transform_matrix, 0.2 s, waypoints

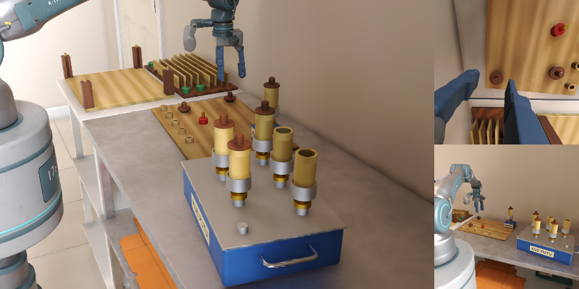R 628 456 105, 0 0 -100, -100 -7 0, 52. Base. Camera 456 -1042 572, 9 90 -43, 99 -10 -1
matrix: 0.070 -0.998 -0.001 0.628 -0.998 -0.070 0.001 0.456 -0.001 0.001 -1.000 0.105; gripper: 0.052
base: 0.000 0.000 0.000

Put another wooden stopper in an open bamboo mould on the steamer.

matrix: 0.076 -0.997 0.003 0.631 -0.997 -0.076 0.010 0.475 -0.010 -0.004 -1.000 0.075
base: 0.000 0.001 0.000
